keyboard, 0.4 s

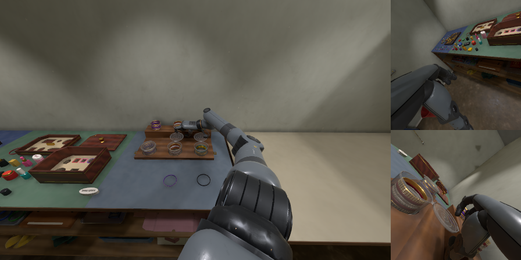R -98 502 724, -55 80 24, -83 -56 -5, 28, tips 17 15 108, 27 77 109, 6 43 75, -13 40 67. L -558 261 -83, 0 100 0, 87 0 -50, 96, tips 17 13 122, 29 -106 123, 6 -107 125, -18 -107 121. Base. Head -60 33. Camera 563, 0 55 84, 100 0 0

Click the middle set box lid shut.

R> a19 f13 w1
